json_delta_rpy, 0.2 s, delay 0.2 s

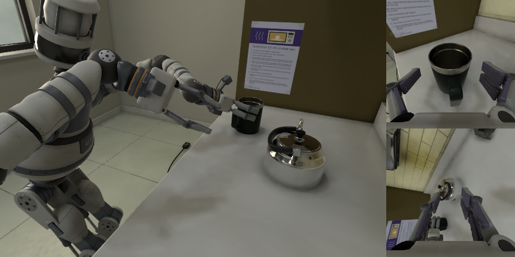R 514 -224 208, 89 10 -45, -37 -45 -82, 47. L 637 115 94, 75 52 -41, 56 -83 0, 120. Camera 527 -708 421, -8 89 -45, 100 10 2

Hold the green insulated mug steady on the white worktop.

{"left": {"position": {"x": 7.8, "y": 5.2, "z": -4.3}}}
